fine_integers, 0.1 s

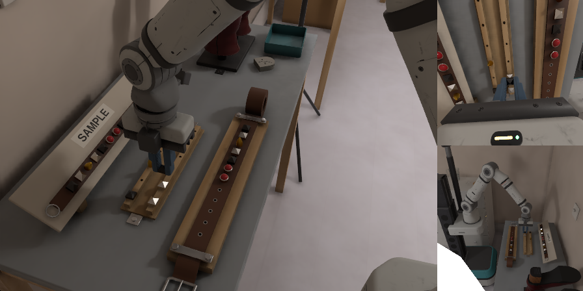R 539 -202 69, 1 0 -100, -100 10 -1, 15. Camera 329 241 586, 17 -70 -70, -97 -24 1
53945,-20164,6880,-21062,23173,-170,1477

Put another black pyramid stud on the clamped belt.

49195,-20508,6957,-21078,23188,-133,9
